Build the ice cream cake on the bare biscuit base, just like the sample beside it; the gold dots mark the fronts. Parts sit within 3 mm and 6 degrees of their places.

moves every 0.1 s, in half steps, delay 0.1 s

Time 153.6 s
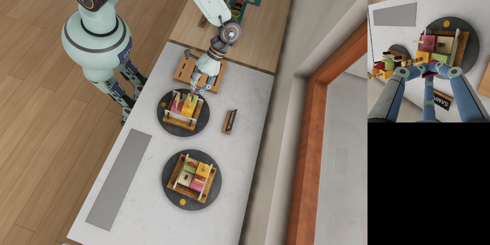C565 R522685369462583460559555558001t500493646i506503646m490507648e481586430

hold
Ri491498496
hold
R502502500500498500500
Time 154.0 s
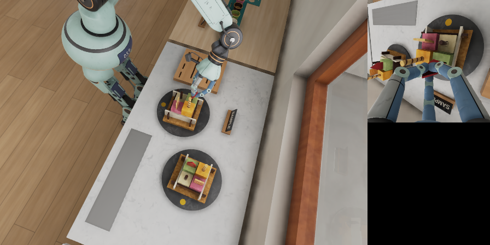C565 R522687368461583460559556558002t500493646i507503646m490507648e482588428

R502506498502494500500
R500510498504492500500
R502510498
R504508498502498500500
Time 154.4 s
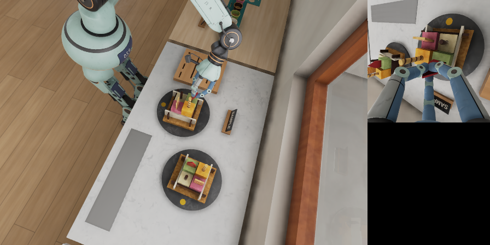C565 R522688368462584460556555562002t500493646i507503646m490507648e482589428

R504508498i490499495m514488490
R502506498500500498500
R494502498495500486500
R488500499492500473500
